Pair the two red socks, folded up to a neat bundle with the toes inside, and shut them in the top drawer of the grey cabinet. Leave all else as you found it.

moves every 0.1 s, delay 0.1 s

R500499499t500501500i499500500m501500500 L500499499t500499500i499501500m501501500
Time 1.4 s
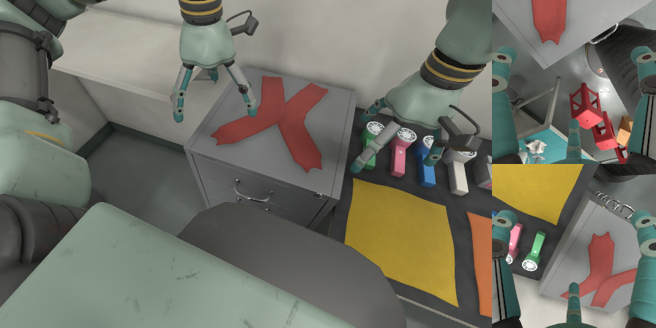C556 R567584315500600500408500540142t500418647i571541647m429541647e621537271 L484575338500600500592500460142t500582647i571459647m429459647e416534338

R504499505501502500500t500509500i492496500m508496500 L505500498500502500500t500491500i492505500m508505500
R510500516503505500500t500512500i490494500m510494500 L512502498500505500500t500488500i490506500m510506500
R519502530506509499500t500511500i491494500m509494500 L522504497500509499500t500489500i490505500m510505500
R527504543508514499500t500508499i491495499m509495499 L531507496499512499500t500492500i490505500m510505500
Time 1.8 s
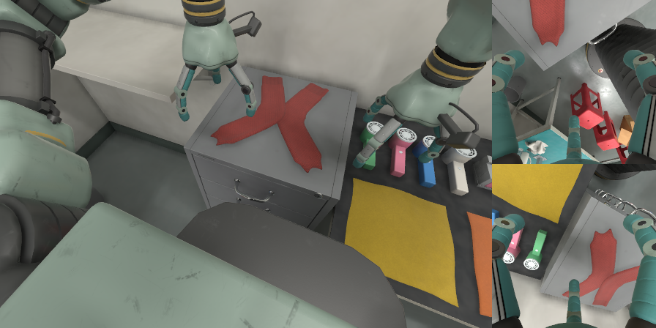C556 R569584318500600501410499543127t500428647i562536647m438536647e621537272 L486575338500600500591500458128t500572647i562464647m438464647e418534339

R533505551509516498500t500506500i491495500m509495500 L537508496499515499500t500494500i490505500m510505500
R536505556510518498500t500505500i491495500m509495500 L540509496499516498500t500495500i491506500m509506500
R537505557511518498500t500506500i490494500m510494500 L541509496500517498500t500495500i491506500m509506500
R537505558511519498500t500507500i490494500m510494500 L541509495500517498500t500493500i490506500m510506500
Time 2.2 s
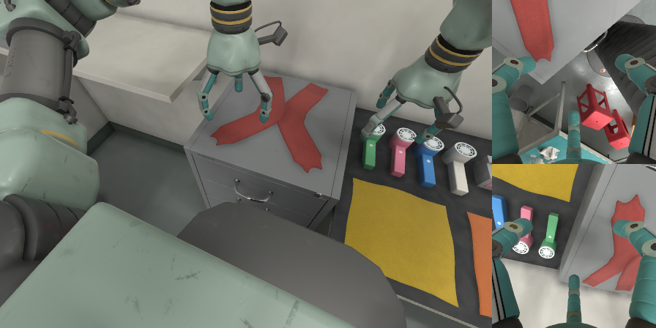C556 R578586334502599510418496557105t500436647i551530647m449530647e620538273 L496578337501600498583498444105t500564647i551471647m449471647e426535342

R536505559511519498500t500508500i490494500m510494500 L541509495500517498500t500492500i490506500m510506500
R536505559511519498500t500508500i490494500m510494500 L542509495499517498500t500491500i490506500m510506500
R534505555511517498500t500508500i490494500m510494500 L539509496499516498500t500492500i490506500m510506500
R531504549510516498500t500508500i490494500m510494500 L535508496499514499500t500492500i489506500m511506500
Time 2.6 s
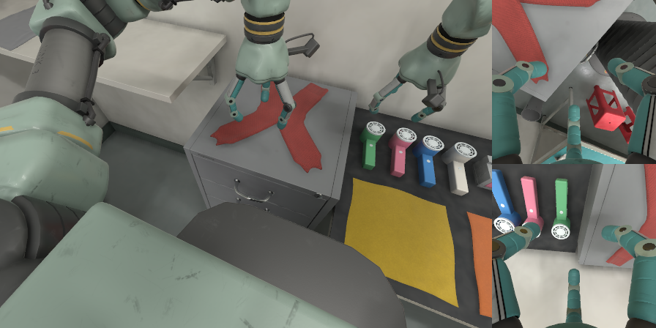C556 R589588352507598519430491571080t500446647i539523647m461523647e616541277 L509581336503600498572496430080t500554647i539478647m461478647e438536345

R523502536508512498500t500509500i489494500m511494500 L526506497500511499500t500492500i489506500m511506500
R514500522t500512500i489494500m511494500 Lt500489500i489506500m511506500
Rt500512500i494496500m506496500 L507500498t500488500i495503500m505503500
Rt500512500i495497500m505497500 L502499498t500487500i495503500m505503500
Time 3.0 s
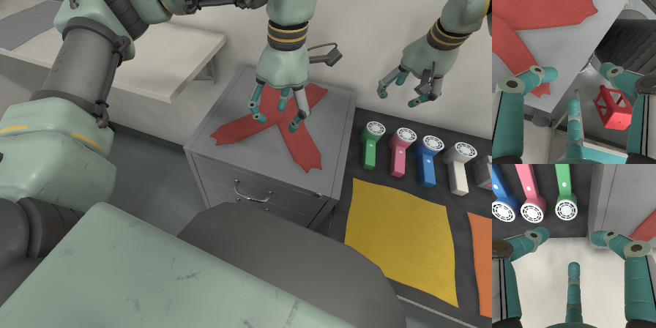C556 R596589364511596526440486578053t500459647i527516647m473516647e611543282 L517583335503600497563496423053t500542647i527485647m473485647e446536346

Rt500512500i497498500m503498500 Lt500487500
Rt500504499i493496498m507496498 Lt500496499i493504498m507504498
Rt500512496i482489492m519489492 Lt500487495i482510492m518510492
Rt500503499i497498499m504498499 Lt500495498i495503498m505503498
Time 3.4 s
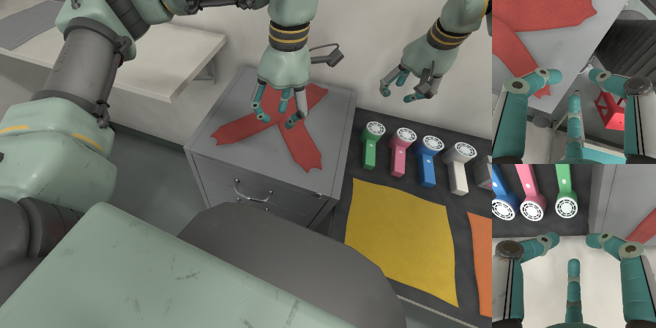C556 R596589365511596526440486579038t500470647i523513647m477513647e611543282 L517583335503600497563496423038t500530647i523487647m478487647e447536346

R499499498t500510497i492495496m508495496 Lt500490497i491505496m509505496
R499498497t500498502i509506504m490506504 L499497498t500503503i510494504m490494504
R499497497i508505503
hold
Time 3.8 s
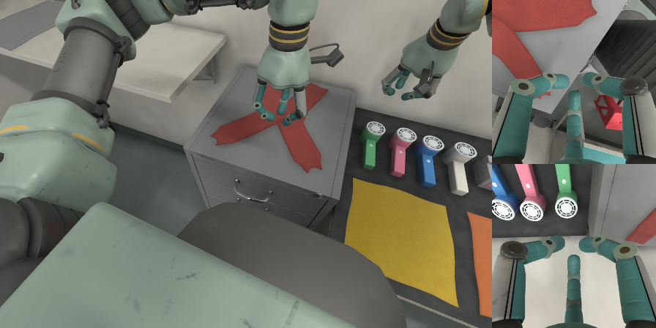C556 R596589364511596526440486579025t500477645i516509645m484509645e611543282 L517583335503600497563495423024t500523645i516491644m484491644e447536346

Li504498501m496498501
hold
hold
B500501501
B502504510
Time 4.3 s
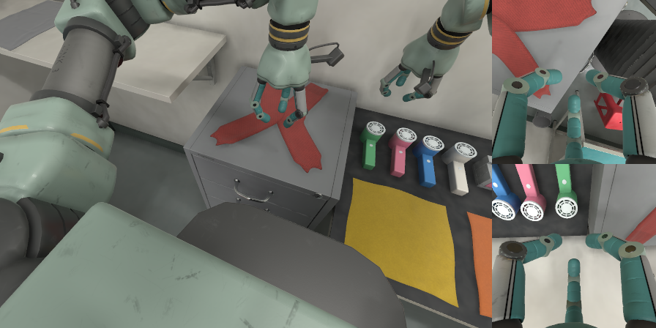C556 R596589364511596526440486579035t500474646i522513646m478513647e611543282 L517583335503600497563495423036t500526647i523487646m478487646e447536346

B506510525
B510517543
B513524557
B515528567
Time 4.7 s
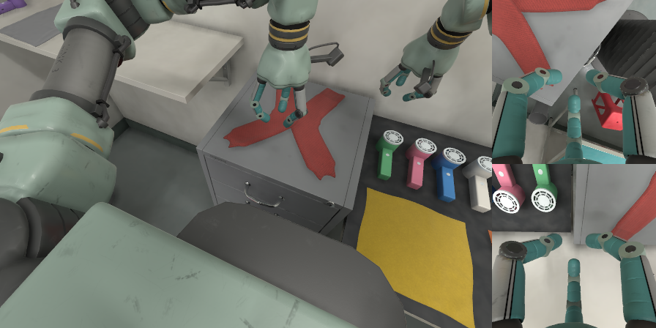C556 R596588365511596527440485578036t500474646i522513646m478513647e609543284 L517583336503600497563496422036t500526647i523487646m477487646e445536348

B516530571
B515530571
B514528566
B512524557
